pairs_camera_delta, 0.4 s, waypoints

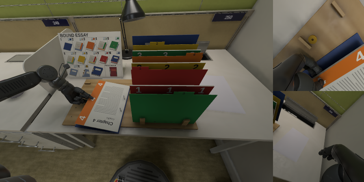R 533 -12 130, 4 64 77, 22 -75 62, 96, tips 15 -12 123, 21 106 124, 4 106 125, -13 107 122, -28 104 102. L -258 42 564, 91 35 21, 38 -56 -74, 0, tips 16 -42 123, 24 -57 125, 6 -57 125, -10 -43 56, -22 -42 51. Base. Head 13 40. Camera 497, -4 -64 -76

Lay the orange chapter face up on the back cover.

R: position x=+0 y=+0 z=+0 | L: position x=-1 y=+2 z=+2 rotation rx=+0.5 ry=-1.9 rz=+1.6 grip=+2 thumb thumb_x=+0 thumb_y=+2 thumb_z=+0 index index_x=+0 index_y=+0 index_z=-1 middle middle_x=+0 middle_y=+0 middle_z=-1 ring ring_x=+0 ring_y=+0 ring_z=+0 little little_x=+0 little_y=+0 little_z=+0 | base forward=+0 left=+0 turn_left=+0.0 | head pan=+0.1 tilt=+0.0
